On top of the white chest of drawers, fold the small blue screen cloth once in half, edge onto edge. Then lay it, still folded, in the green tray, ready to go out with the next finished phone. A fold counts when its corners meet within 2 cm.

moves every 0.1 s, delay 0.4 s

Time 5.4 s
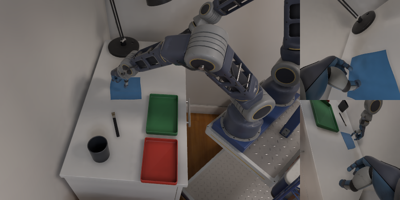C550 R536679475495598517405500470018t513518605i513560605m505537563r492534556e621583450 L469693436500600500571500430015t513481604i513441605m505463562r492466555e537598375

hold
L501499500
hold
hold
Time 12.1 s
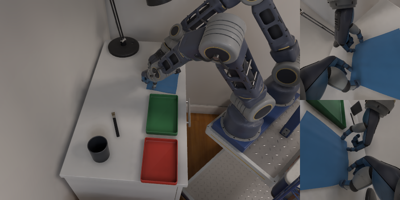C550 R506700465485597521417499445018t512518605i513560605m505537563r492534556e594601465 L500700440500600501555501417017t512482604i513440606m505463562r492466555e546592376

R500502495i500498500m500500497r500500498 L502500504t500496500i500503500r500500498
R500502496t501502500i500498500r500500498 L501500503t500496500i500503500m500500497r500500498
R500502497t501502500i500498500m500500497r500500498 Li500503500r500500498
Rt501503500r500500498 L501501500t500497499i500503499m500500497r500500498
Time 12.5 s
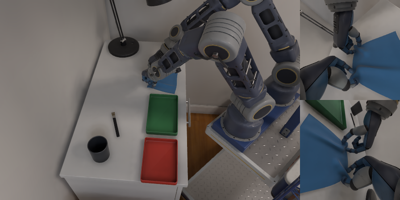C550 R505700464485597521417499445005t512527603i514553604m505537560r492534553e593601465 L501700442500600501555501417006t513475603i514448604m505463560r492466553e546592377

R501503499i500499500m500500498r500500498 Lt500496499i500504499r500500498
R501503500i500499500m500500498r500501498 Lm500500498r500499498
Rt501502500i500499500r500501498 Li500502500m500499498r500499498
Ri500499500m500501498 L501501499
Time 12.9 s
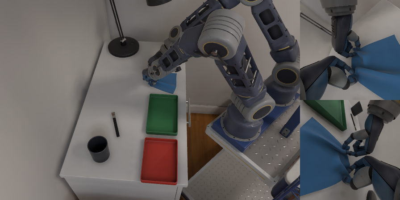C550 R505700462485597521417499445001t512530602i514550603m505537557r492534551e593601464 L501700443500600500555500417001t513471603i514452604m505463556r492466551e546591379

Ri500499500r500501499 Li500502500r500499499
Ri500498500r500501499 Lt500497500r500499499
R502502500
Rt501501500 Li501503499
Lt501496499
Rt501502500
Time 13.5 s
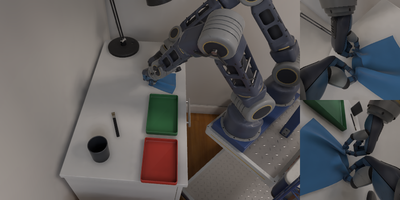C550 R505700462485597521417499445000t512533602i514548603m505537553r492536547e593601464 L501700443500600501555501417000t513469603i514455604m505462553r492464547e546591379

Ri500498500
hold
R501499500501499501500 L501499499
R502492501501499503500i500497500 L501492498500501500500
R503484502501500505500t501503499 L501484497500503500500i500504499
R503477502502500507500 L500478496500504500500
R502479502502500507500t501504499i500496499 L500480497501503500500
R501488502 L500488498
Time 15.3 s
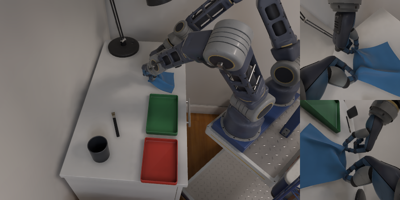C550 R505692463475594523418492444000t512534603i514547604m505537553r492536547e601599470 L501692442500600501551501414000t513468603i514455604m505462553r492464547e549592369

R498489500501500504500 L498489500500502500500
R496478501501500507500 L494478501500504500500
R494470501502500510500 L492469501500505500500
R492466501502500512500 L492466501500505501500
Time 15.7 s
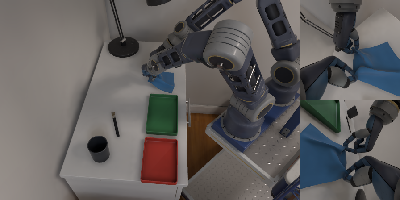C550 R505692463475594523418492444000t512534603i514547604m505537553r492536547e601599470 L501692442500600501551501414000t513468603i514455604m505462553r492464547e549592369

R492464502502500513500 L491465502501506501500
R493465502502500513500 L493466502501507500500
R499472500502500512500 L500474500500506500500
R506481498502500510500e518519532 L508484498500506500500
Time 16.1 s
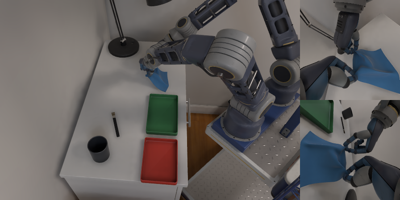C550 R502682464464590525419484444000t512534603i514547604m505537553r492536547e605599476 L498682442500600501546501411000t513468603i514455604m505462553r492464547e549594362

R515495497501500507500e517520529 L515496497500506500500
R522508496500500502500e515515522 L520506495500505500500
R524515495499500497500 L523512495500504500500
R523517495499500494500 L523516495500503500500
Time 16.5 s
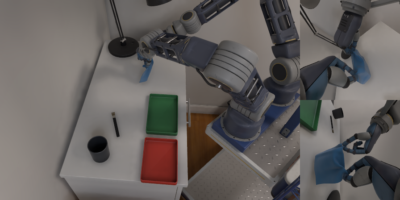C550 R500669464449582528423471443000t512534603i514547604m505537553r492536547e613603486 L496670443499600501538501407000t513468603i514455604m505462553r492464547e548597355

R521519495499500492500 L522519495500502500500
R520519495498500491500 L521519496
R520520495497501491500 L520519496
R519520496497502490500 L519520495500499500500
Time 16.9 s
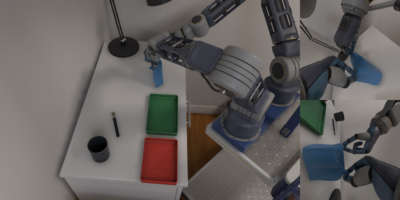C550 R508673462449581528423471443000t512534603i514547604m505537553r492536547e620608495 L505673441499600501531501405000t513468603i514455604m505462553r492464547e551598351

R517519496498502490500 L518519495500498500500
R514515497499502492500 L515516497
R509509498499501496500 L509509498500499500500
hold
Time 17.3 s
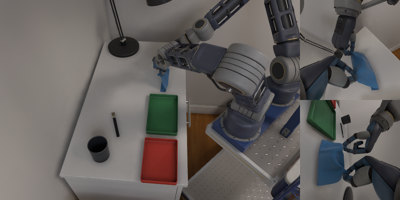C550 R517682461460588525419479445000t512534603i514547604m505537553r492536547e621605492 L513682440499600501530501405000t513468603i514455604m505462553r492464547e553596351

L501499499
hold
R502499499e501501502 L502500499
R508503497500501499500e503502503 L509503497
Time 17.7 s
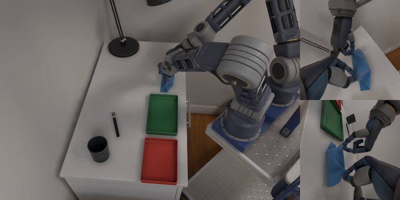C550 R522688460468592524417485447000t512534603i514547604m505537553r492536547e620601488 L518688439499600501532501405000t513468603i514455604m505462553r492464547e555593355

R514507495499501497500e505502504 L516507495500499500500
R517508495499500497500e506502505 L519508494
R516507495499500498500e505502505 L518507495
R510504496 L511504497
hold
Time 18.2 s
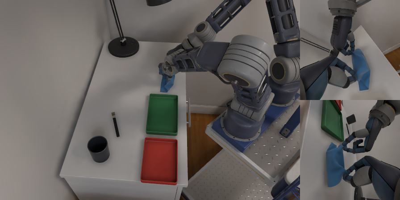C550 R523688459469592524416486447000t512534603i514547604m505537553r492536547e621602488 L519688438499600501532501405000t513468603i514455604m505462553r492464547e556593355

R501500499 L501500499
hold
hold
hold
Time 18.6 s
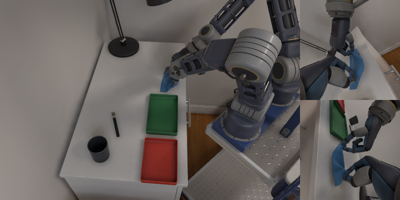C550 R529691457472593523416488448000t512534603i514547604m505537553r492536547e623602490 L526691436499600501533501406000t513468603i514455604m505462553r492464547e560590357

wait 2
R506498497500500499500 L504498498500499495500
R511498495500501498500 L508498495499499491500
R514499494500501497500 L510498494498499490500
R514500494499501497500 L510499495498499489500
R513500494499501497500 L510499495498500489500
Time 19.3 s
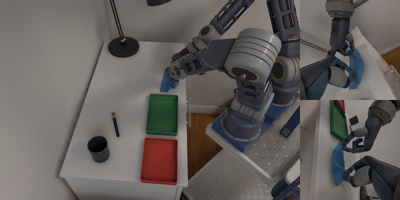C550 R529691457472593523416488448000t512534603i514547604m505537553r492536547e623603491 L526692436500600501533501406000t513468603i514455604m505462553r492464547e560590357

R513501494500501496500 L510500495498500489500
R513502495500500496500 L511502495498498491500
R511502495499500496500 L513503494498498492500
R510503496499500495500 L513504494498498493500
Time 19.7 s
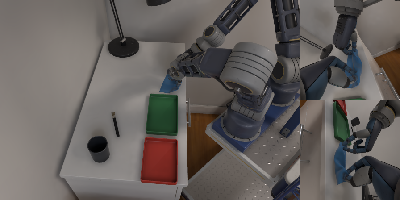C550 R535691455477595523414491449000t512534603i514547604m505537553r492536547e625599487 L530691434516599499534493406000t513468603i514455604m505462553r492464547e557595351

R509503496499500495500 L512504496498498494500
R506502498 L508503498
R503500499
L501499499500500500500
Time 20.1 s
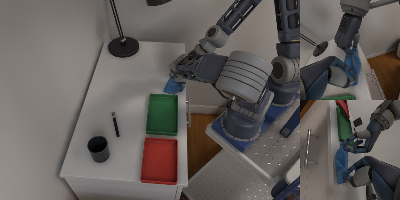C550 R541693453484596522414497449000t512534603i514547604m505537553r492536547e625593479 L536693432530595496535485407000t513468603i514455604m505462553r492464547e554598347

hold
R500499500 L499499499501500500500
R494499501500501500500 L493499500504500502500
R488498501500502501500 L486499501506501505500
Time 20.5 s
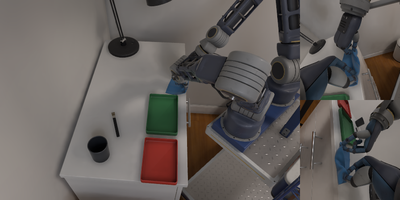C550 R542694452486597521414499450000t512534603i514547604m505537553r492536547e625592477 L538693431533594495535483408000t513468603i514455604m505462553r492464547e554598347

R485499502501502501500 L483499502506500507500
R485500503e488505501 L485500502506498508500
R486501502500501501500e489506503 L487501502504496508500
R487502502e490506504 L489501502503495508500
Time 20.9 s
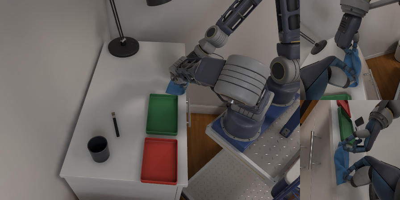C550 R540693453486597521413498450000t512534603i514547604m505537553r492536547e624592477 L536693431531595498535487407000t513468603i514455604m505462553r492464547e553599346

R488502502e490506504 L490502502502494508500
R490502502 L491502501502494507500
R494501501 L494501500501497505500
hold
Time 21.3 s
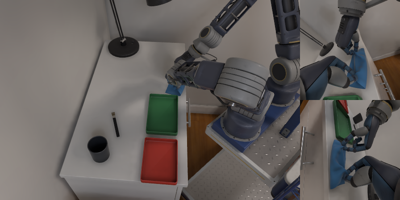C550 R534694454485596522412498452000t512534603i514547604m505537553r492536547e620594477 L529694433520598506539497408000t513468603i514455604m505462553r492464547e553600345

L501499500
hold
hold
hold
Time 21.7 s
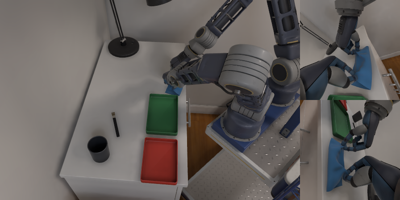C550 R530695455485596522412498452000t512534603i514547604m505537553r492536547e616596478 L525695433512599509545503411000t513468603i514455604m505462553r492464547e556596350

R500498499
hold
hold
R501499500
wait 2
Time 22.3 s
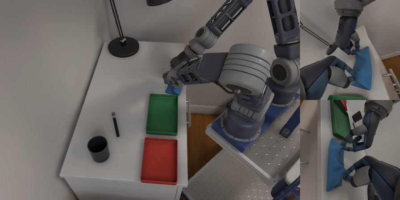C550 R530695455485596522412497452000t512534603i514547604m505537553r492536547e616596478 L525695434511599509545503411000t513468603i514455604m505462553r492464547e556595351

hold
R503502501499503501500 L499502502500499499500
R504504502499505501500 L498505504501499499500
R504506503499506501500 L497506504501498500500
R503506502499504501500 L498506502501498500500
R501507502499502501500 L499506502501499500500
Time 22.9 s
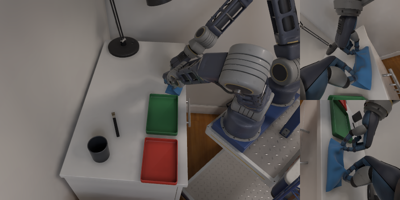C550 R530695455485596522412497453000t512534603i514547604m505537553r492536547e616595477 L525695434512599509545503411000t513468603i514455604m505462553r492464547e556595351

R500507501500501502500 L499506501502499501500
R501505500 L500503500501499501500
hold
hold
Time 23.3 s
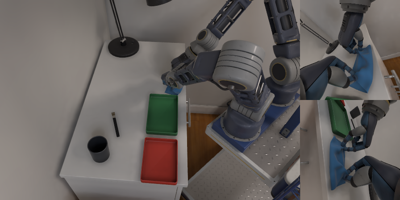C550 R531698456485597521409495459000t512534603i514547604m505537553r492536547e617600485 L524698435512599511547504412000t513468603i514455604m505462553r492464547e552596354

hold
Rt501504499m500500501 Lm500500501
Rt501500500i500499500m500499504r500499503 Lt500499500i500499500m500501503r500501503
Rt501495501i500503501m500499508r500500506 Lt499503501i499495501m500501505r500502506
Rt500494501i499505501m500500506r500498508 L500500500t499505501i499494501m500501508r500501506
R501501501t500493501i499505501m500500503 L500500499i499495501r500501505
R501501502i499504501m500500502 L500500497t500504501r500501504
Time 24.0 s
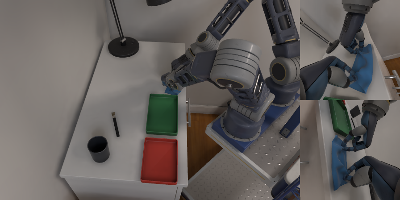C550 R531700456484596521409494460000t512534603i514547604m505537553r492536547e616604490 L523699436511599512548505412000t513468603i514455604m505463553r492464547e551596355

R502500504t501494502i500503501m500500502 L500500495
R502500505t501493502 L500500495t500503501i500499500r500500501
R503501505i500502500m500500502 L499501495
R503501505t500494501 L499501494t499504501
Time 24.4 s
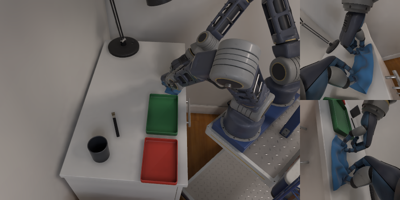C550 R531700456484596521409494459000t512530604i513550605m505537560r492534555e616604490 L523699436511599512548505412001t513471604i513450605m506464561r492466553e551596355

R503501505t500493501i499500500 L499501495
R502501504i500499500 L500501496t497505501m500500501
R502500503500500500500i500498500
Rt498492502
